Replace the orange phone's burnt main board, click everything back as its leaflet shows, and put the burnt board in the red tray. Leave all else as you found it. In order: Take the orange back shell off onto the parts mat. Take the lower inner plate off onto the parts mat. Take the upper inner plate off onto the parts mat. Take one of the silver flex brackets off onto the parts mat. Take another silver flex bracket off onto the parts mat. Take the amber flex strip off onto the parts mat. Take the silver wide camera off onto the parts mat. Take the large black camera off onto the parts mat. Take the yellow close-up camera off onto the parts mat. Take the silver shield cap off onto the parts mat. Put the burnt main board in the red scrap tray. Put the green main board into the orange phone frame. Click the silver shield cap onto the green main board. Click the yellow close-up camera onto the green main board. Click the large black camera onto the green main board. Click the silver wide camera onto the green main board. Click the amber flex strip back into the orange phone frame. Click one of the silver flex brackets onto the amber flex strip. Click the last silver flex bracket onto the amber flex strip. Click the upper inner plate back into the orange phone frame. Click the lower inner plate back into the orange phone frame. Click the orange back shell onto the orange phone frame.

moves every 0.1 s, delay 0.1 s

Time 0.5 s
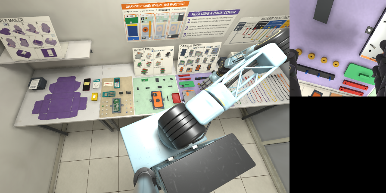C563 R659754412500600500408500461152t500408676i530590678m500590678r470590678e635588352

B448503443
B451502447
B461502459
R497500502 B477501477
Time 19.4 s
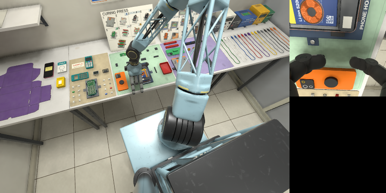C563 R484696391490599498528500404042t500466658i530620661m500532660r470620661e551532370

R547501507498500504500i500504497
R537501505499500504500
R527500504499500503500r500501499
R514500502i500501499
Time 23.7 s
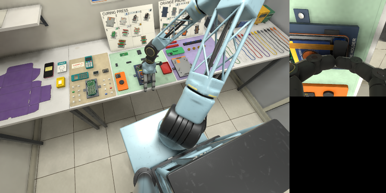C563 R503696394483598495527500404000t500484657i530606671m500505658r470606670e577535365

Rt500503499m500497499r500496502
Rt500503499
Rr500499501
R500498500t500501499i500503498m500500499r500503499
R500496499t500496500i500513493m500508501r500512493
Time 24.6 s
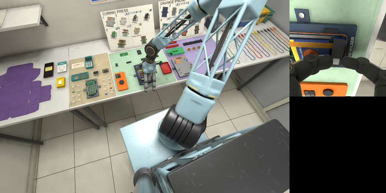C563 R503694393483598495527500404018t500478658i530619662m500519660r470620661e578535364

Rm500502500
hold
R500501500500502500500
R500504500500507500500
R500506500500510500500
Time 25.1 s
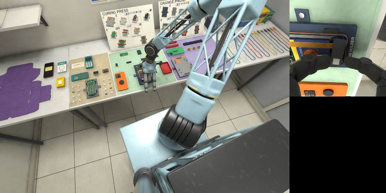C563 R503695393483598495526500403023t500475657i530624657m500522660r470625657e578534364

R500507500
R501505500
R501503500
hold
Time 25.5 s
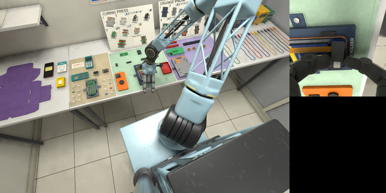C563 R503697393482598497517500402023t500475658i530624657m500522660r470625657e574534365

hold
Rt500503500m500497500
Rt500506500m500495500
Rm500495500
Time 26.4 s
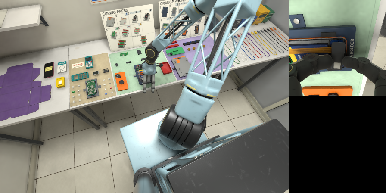C563 R503697393482598497517500402016t500479658i530624657m500518660r470624657e574534365

Ri500494504r500495504
Ri500494504r500494505
Ri500494504
Ri500496503
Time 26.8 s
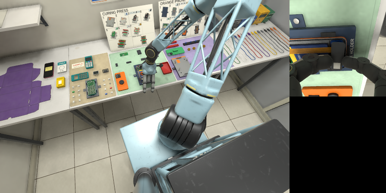C563 R503697393482598497517500402016t500479658i530615664m500518660r470617663e574534365

R500499501i500497502r500500499
R500498501
R500496500r500500499
R500495500r500496503
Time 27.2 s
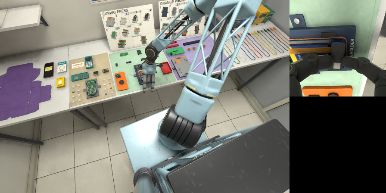C563 R503697393482598497518500402016t500479658i530611667m500518660r470614665e574534365

R500495500
R500495500
R500496500
hold
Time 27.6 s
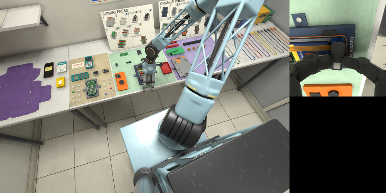C563 R503695394482598497517500402016t500479658i530610668m500518660r470611668e575533364

hold
R488500497500499497500
R475499494500497494500
R460500492500495491500e459502517
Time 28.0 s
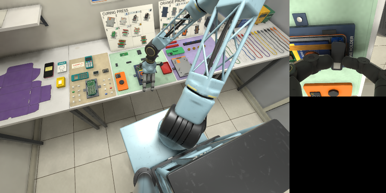C563 R502695393483599497518500402016t500479658i530610668m500518660r470610668e573532364

R455501491500495491500e463510522
R456506491500496492500e459513524
R460513492500496492500e452513522
R471518494500497494500e458514519
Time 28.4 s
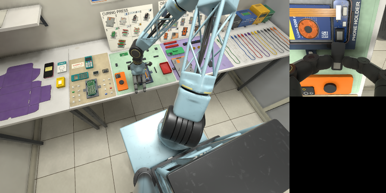C563 R486695390495600496524497403016t500479658i530610668m500518660r470610668e557535371

R487520497500498496500e473513514
R498514499e487509509
R500507499e496504503
Re499500500
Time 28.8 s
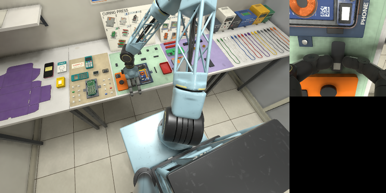C563 R479703388502600495527495404016t500479658i530610668m500518660r470610668e545540378

hold
hold
R500501500t500501499m500497499
Rt500501500m500499500
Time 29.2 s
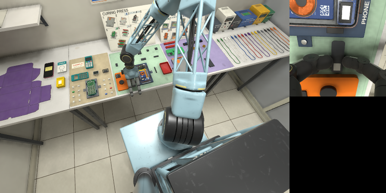C563 R478703388502600496527495404016t500479658i530610668m500518660r470610668e545540378

R500500500t500499500m500501500
R500497500
R501490501500502500500t500498500m500502500
R503484503501507501500t500496500i500506496m500505500r500506495
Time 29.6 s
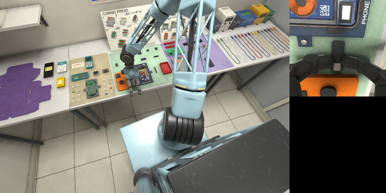C563 R478703388501600496527495404017t500478658i530610668m500519661r470610668e545540378

R509483514501520503500t500495500i500510493m500505500r500510492
R516485525501534504500i500511492r500511492
R522491536501544505500i500508494r500508494
R525496540502548505500t500499500i500505496r500505496
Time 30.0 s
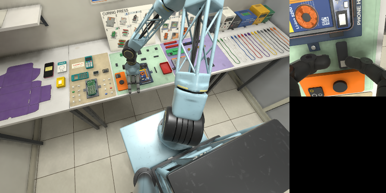C563 R482696393497600497501497400026t500474658i530619661m500524661r470619661e549534373

R526500542504550505500
R526500542505551504500r500503497
R524499540506550503500
R521499537506546502500
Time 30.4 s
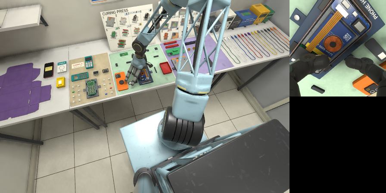C563 R492696410491599505437498423028t500473658i530624657m500524661r470622659e549530368

R517499529505538501500r500504496
R512499521504529501500
R506499511503516500500
hold
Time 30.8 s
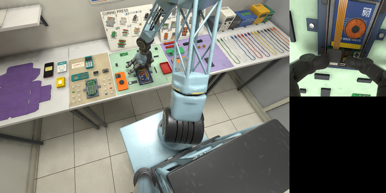C563 R499695423494599515405499468028t500473658i530624657m500524661r470622660e539527366

R500500500
hold
R501500499500500500500
R500500499
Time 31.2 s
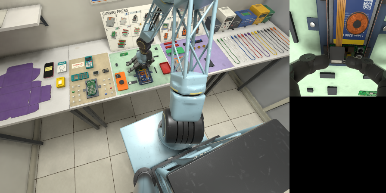C563 R500695424495598517404500473028t500473658i530624657m500524661r470622660e536526365

R501502500
R501505500
R501506500
R500506500
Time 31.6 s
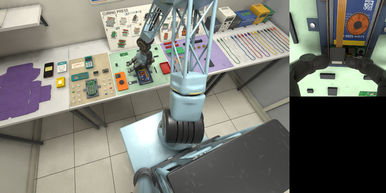C563 R500696423495598517404500473028t500473658i530624657m500524661r470622660e536527366

R500504500
hold
Rm500501500
hold
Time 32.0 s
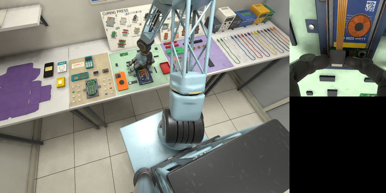C563 R500698423495598517404500473028t500473658i530624657m500524660r470622660e535528367

hold
Rt500504500m500497500r500503497
Rt500505500m500496500
Rt500505500m500496500
Rt500499500m500496500
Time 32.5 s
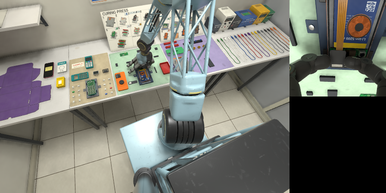C563 R500698423495598517404500473022t500476658i530624657m500522659r470621660e535528367

Rt500499500m500499500
Rt500501498i500498502m500496498r500501499
Rt500502498i500493506m500496498r500497502
R500499500t500503499i500491507r500495504
R500497500i500491507r500495504
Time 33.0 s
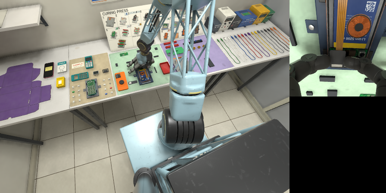C563 R500698423495598517404500473022t500475658i530622659m500521659r470618663e535528367

R500496500i500492506r500498502
R500494500i500492505m500495498r500499501
R500494500t500503499i500493504
R500496500t500503499i500495503r500499501
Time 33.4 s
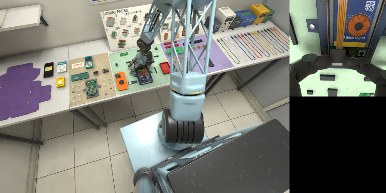C563 R500697423495598517404500473018t500477657i530611668m500518658r470612667e535527366

Rt500499501i500501499m500502502r500503497
Rt500502501i500518487m500499502r500513489
Rt500504501m500497502
Rt500505500r500510492
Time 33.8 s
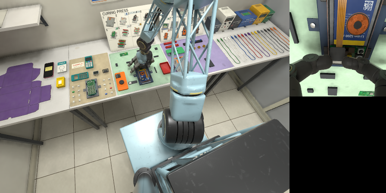C563 R500696423495598517404500473016t500478658i530612667m500518659r470615665e536526365

Rt500499500m500502500
Rt500494500m500507500
Rt500492500m500510500
Rm500507500
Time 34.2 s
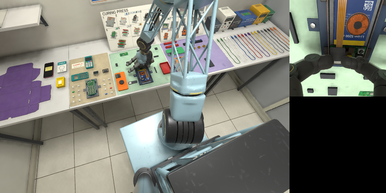C563 R500696423495598517404500473014t500480658i530624657m500518660r470625657e536526365

hold
Rt500498500
hold
hold
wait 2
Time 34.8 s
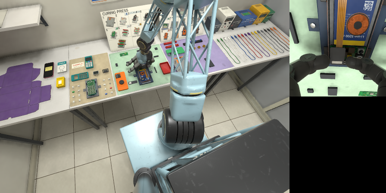C563 R500696423495598517404500473027t500473658i530624657m500524660r470625657e536526365

R500503500
R500506500
R500507500
R500505500
hold
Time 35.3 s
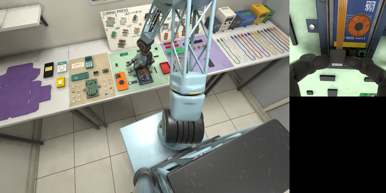C563 R500698423495598517404500473027t500473658i530624657m500524660r470625657e535528366

hold
hold
Rt500504500m500497501
Rt500506500m500496501
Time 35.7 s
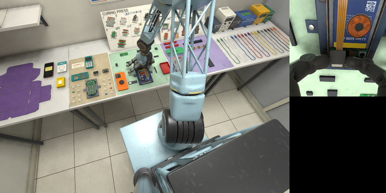C563 R500698423495598517404500473027t500474658i530624657m500524659r470625657e535528367

Rm500496501
Rt500500499m500495500
Rm500499500
Rt500501498i500499501m500496498r500498501
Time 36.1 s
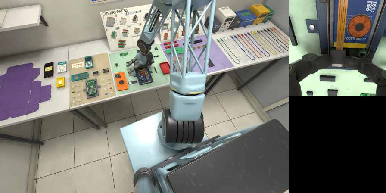C563 R500698423495598517404500473022t500475658i530624657m500521660r470625657e535528367

Rt500504498i500495504m500494498r500495505
Rt500505498i500491508m500493497r500493506
R500500500r500492506
R500499500i500492506r500492506
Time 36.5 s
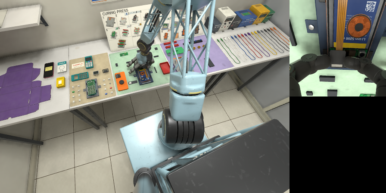C563 R500698423495598517404500473022t500475658i530618663m500521660r470619662e535528367

R500498500t500505498i500492506r500492506
R500496500i500492505r500492505
R500495500i500493505r500492505
R500495500i500495503r500492505
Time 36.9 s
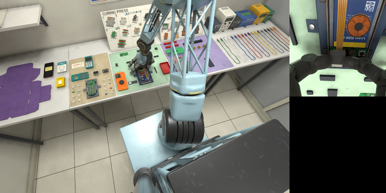C563 R500697423495598517404500473022t500476658i530609670m500521660r470609669e535527366

R500496499i500496502r500492505
Ri500499500m500492497r500492504
Ri500497501r500495502
Ri500495502r500497501
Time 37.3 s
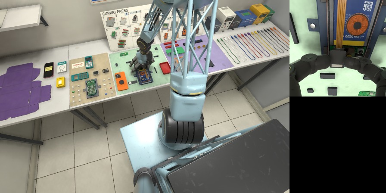C563 R500695423495598517404500473022t500476658i530604672m500521660r470599675e536526365

Ri500494503r500496501
R501499500500498500500i500494503m500493497
R504496497499489500500t500504498i500495502m500494497r500498501e515499499
R509492493497479499500i500497501m500495498r500501500e528498497
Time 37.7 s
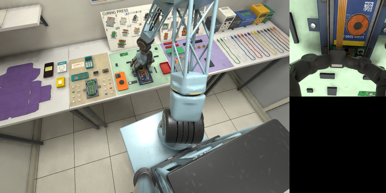C563 R500695423495598517404500471022t500476658i530597675m500521660r470594676e536526365

R514492489496473499500t500503499i500502499m500496498r500504499e537499496
R518495485496471499500i500506497r500506497e543502497
R521498482497470500500i500507497r500507497e546504498
R524499479497469499500t500502499i500507496m500497499r500507496e548505497
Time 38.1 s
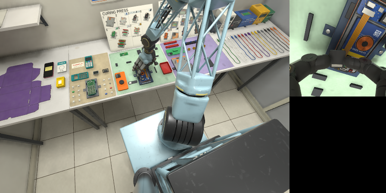C563 R506693418492599510422500438022t500476658i530599674m500521660r470599674e549526364

R527500476496465498500i500506497r500506497e548507495
R530501474496461497500i500505497r500505497
R533501470496457497500i500504498
R534504468497455496500
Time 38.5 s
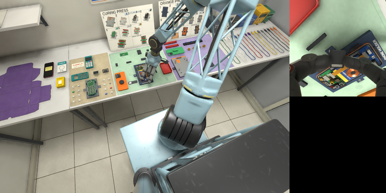C563 R517693408492600501463498407022t500476658i530606670m500521660r470607670e567528361

R529513474498457495500i500502498r500502498
R520522482498461495500
R510525490498473496500i500502499r500502499
R503520497500485498500
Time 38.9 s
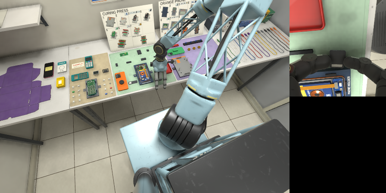C563 R528699398500600496520496402022t500476658i530608669m500521660r470609669e578532361

R500512499
hold
hold
hold
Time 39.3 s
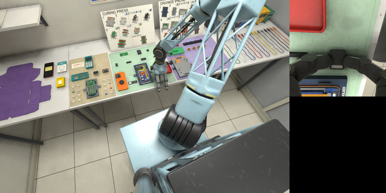C563 R528703398501600496527496404022t500476658i530610668m500521660r470610668e577535365

hold
Rm500498499
R500501501t500501500m500499500
R499500501t500499500m500501500
R499498500
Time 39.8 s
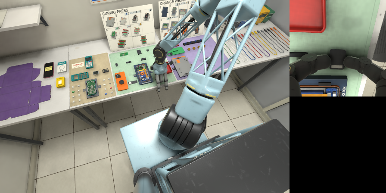C563 R528703398501600496527496404022t500476658i530610668m500521660r470610668e577535365

R500494499500502500500t500498500m500502500
R500490500500507500500t500496500i500506495m500504500r500507495
R496486500500520500500t500497500i500510492r500510492
R491485499500534500500i500511491r500511491
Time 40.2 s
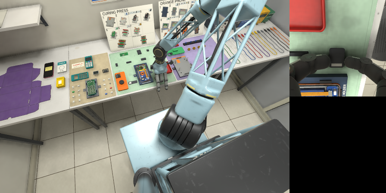C563 R528701398501600496523496403026t500474658i530611667m500523660r470611668e577534363

R482487498500544500500i500509493r500508493
R475491498499548500500r500506496
R471496497499549500500i500503498
R471499497500549500500
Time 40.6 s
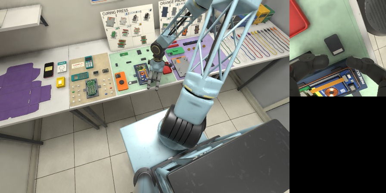C563 R522696397498600496468496405030t500472658i530623658m500525660r470623658e567527361

R474499497500548500500
R477499497500546500500
R482500498500539500500
R486500498500530500500
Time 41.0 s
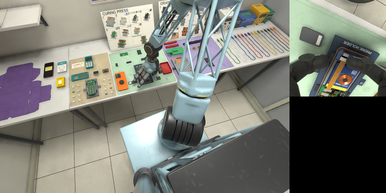C563 R511695396496600498415496447030t500472658i530625657m500525660r470624657e551523360

R492500499500517500500
hold
hold
hold
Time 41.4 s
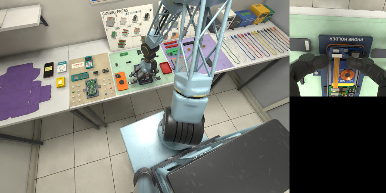C563 R507695396496600499404496473030t500472658i530624657m500525660r470624657e543522360

R500502500t500504500m500497500
R500504500500500500500t500502499m500498499
R500505500t500505498i500498502m500492497r500497503
R500505500t500502500i500500499m500497500r500500499
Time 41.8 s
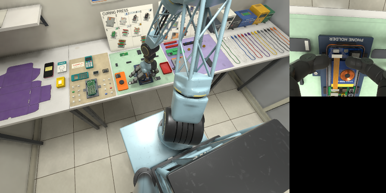C563 R507696396496600499404496473026t500474658i530624657m500524660r470624657e543522360

R501504500t500501500m500498500r500500499
R500504500t500505498i500498501m500492497r500497502
R500502500t500501501i500504497m500500501r500502499
Rt500502499i500504496m500497499r500500501
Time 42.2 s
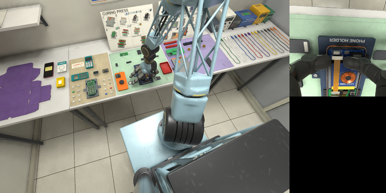C563 R507698396496600499404496473019t500476657i530619662m500519659r470623658e542523361

Rt500499501i500505496m500504502r500502498
Ri500505496
Rr500502498
Rt500503501m500497501r500503497
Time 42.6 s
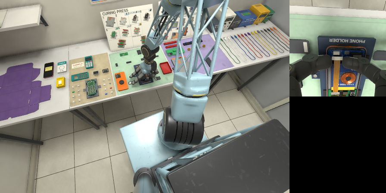C563 R507698396496600499404496473018t500477657i530621660m500519659r470621660e542523362

Rt500506500m500496500
Rm500495500
Rt500505500m500495500
Rt500500499m500498499
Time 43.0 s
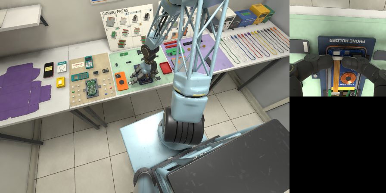C563 R507698396496600499404496473013t500480658i530624657m500517660r470620661e542523362

Rt500502498i500497502m500495497r500502498
Rt500503497i500493506m500494496r500497502
Ri500493506r500494505
Rt500504498i500492506m500494497r500494505
